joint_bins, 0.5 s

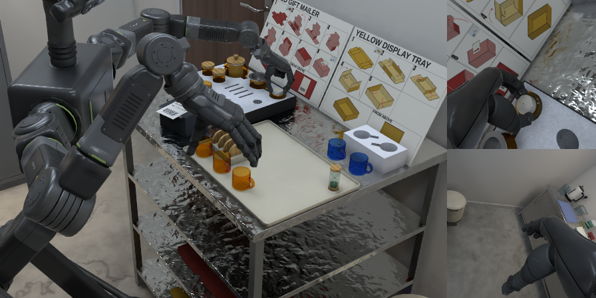R joints 110 63 -58 99 -96 107 -148, 429 -356 415, 0 0 -100, 100 0 0, 96, tips 15 -12 123, 21 106 124, 4 106 125, -13 107 122, -28 104 102. L joints 68 79 -71 73 81 -47 9, 498 605 69, 0 1 -100, -97 -23 0, 32, tips 15 -23 125, 23 -70 125, 7 -71 125, -10 -41 58, -22 -41 52. Torso joints 307. Base. Camera 550 -1325 1036, -10 84 -53, 99 12 0

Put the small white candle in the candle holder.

128 128 128 128 128 128 128 255 128 128 128 128 128 128 128 128 128 128 128 128 128 128 128 128 128 128 128 128 129 128 104 128 134 129 129 123 129 128 122 129 128 129 128 128 128 128 128 128 128 128
